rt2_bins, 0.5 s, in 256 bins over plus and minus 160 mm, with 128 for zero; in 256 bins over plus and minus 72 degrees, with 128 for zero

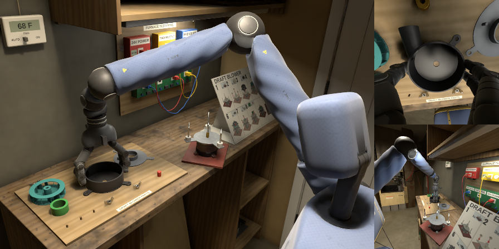R 754 71 47, -5 -1 -100, -22 -98 2, 122, tips 0 -73 176, 15 71 178, -15 71 178. Base. Camera -30 583 654, 58 -70 -42, -76 -65 4

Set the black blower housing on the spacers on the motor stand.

0 127 128 134 128 128 128 81 128 153 128 128 110 128 128 108 128 128 128 128
